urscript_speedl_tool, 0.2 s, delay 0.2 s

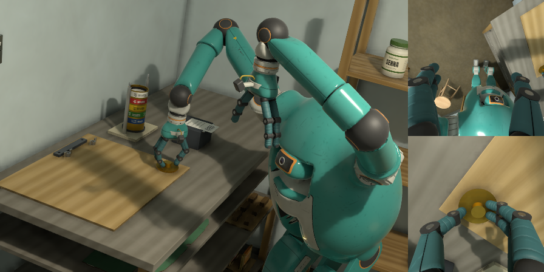R 28 939 1978, -2 100 1, -93 -2 -36, 35, tips 0 -26 146, 12 25 147, -12 25 147. L 207 570 1443, 0 100 0, -54 0 84, 126, tips 0 75 145, 12 -74 147, -12 -74 147. Base. Camera 1774, 6 39 92, 99 -15 0

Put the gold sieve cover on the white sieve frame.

speedl(in_tool([0.000, 0.000, 0.000, 0.00, 0.00, 0.00]), a=5) # right
rq_move(247) # right
set_thumb([0.000, -0.005, -0.002]) # right
set_index([0.000, 0.007, -0.002]) # right
set_middle([0.000, 0.007, -0.002]) # right
speedl(in_tool([0.000, 0.000, 0.000, 0.00, 0.00, 0.00]), a=5) # left
rq_move(0) # left
set_thumb([0.000, 0.000, 0.000]) # left
set_index([0.000, 0.000, 0.000]) # left
set_middle([0.000, 0.000, 0.000]) # left
set_base([0.000, 0.000, 0.00])
